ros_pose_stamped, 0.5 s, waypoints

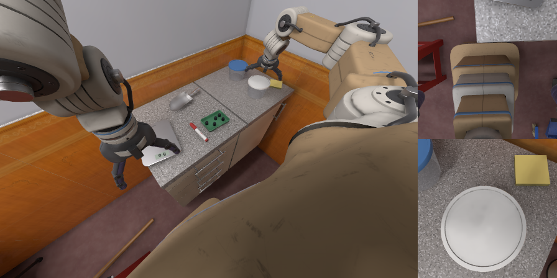R 431 -707 138, 29 -48 -83, -88 -47 -4, 126, tips 0 -89 136, 0 88 137. L 283 -27 221, 0 0 -100, 0 -100 0, 126, tips 0 75 146, 0 -74 147. Camera 80 -49 552, 43 -36 -83, -64 -77 0
right_pose: {position: {x: 0.4311, y: -0.7075, z: 0.1379}, orientation: {x: 0.816, y: -0.499, z: 0.258, w: 0.134}}
right_gripper: {position: 0.1261}
right_thumb: {thumb_x: 0.0000, thumb_y: -0.0892, thumb_z: 0.1362}
right_index: {index_x: 0.0000, index_y: 0.0884, index_z: 0.1372}
left_pose: {position: {x: 0.2826, y: -0.0265, z: 0.2214}, orientation: {x: -1.000, y: 0.000, z: 0.001, w: 0.001}}
left_gripper: {position: 0.1261}
left_thumb: {thumb_x: 0.0000, thumb_y: 0.0746, thumb_z: 0.1460}
left_index: {index_x: 0.0000, index_y: -0.0740, index_z: 0.1466}

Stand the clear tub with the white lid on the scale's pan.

right_pose: {position: {x: 0.4396, y: -0.7173, z: 0.1077}, orientation: {x: 0.875, y: -0.380, z: 0.277, w: 0.120}}
right_thumb: {thumb_x: 0.0000, thumb_y: -0.0814, thumb_z: 0.1418}
right_index: {index_x: 0.0000, index_y: 0.0770, index_z: 0.1441}
left_pose: {position: {x: 0.2824, y: -0.0266, z: 0.2214}, orientation: {x: -1.000, y: 0.000, z: 0.001, w: 0.001}}
